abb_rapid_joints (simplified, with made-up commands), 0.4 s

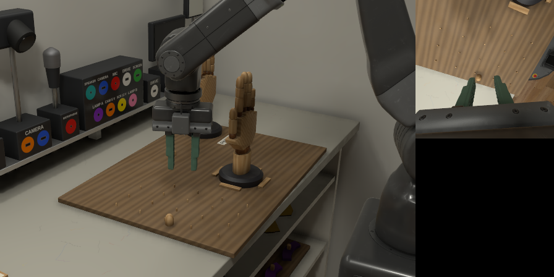R joints -15 34 96 0 50 -95, 503 54 131, 0 0 -100, -93 -36 0, 34. Torso joints 480. Base. Camera 55 940 585, 38 -85 -38, -91 -42 3
MoveAbsJ [-15.4,34.0,96.3,-0.2,49.8,-95.4], v10, fine, tool0;
g_MoveTo 33.8;
Set_torso [480.3];
Set_base [0.0,0.0,0.0];

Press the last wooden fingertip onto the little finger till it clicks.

MoveAbsJ [-20.4,41.7,96.1,-0.3,41.9,-96.0], v200, fine, tool0;
Set_base [-0.2,0.0,0.0];
